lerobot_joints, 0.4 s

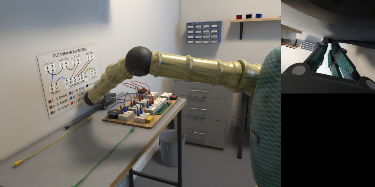R joints 106 -7 -45 71 -34 -56 -62, 809 -682 29, -30 -91 -30, 95 -31 0, 11. Torso joints 475. Camera 500 701 499, 9 -95 -31, -100 -7 -6
{"j1.pos": 105.9, "j2.pos": -6.8, "j3.pos": -44.8, "j4.pos": 71.4, "j5.pos": -34.0, "j6.pos": -56.0, "j7.pos": -62.0, "grip.pos": 10, "t1.pos": 475.0}

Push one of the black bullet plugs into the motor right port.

{"j1.pos": 108.8, "j2.pos": -6.9, "j3.pos": -43.9, "j4.pos": 73.9, "j5.pos": -33.8, "j6.pos": -54.1, "j7.pos": -63.5, "grip.pos": 0, "t1.pos": 475.0}
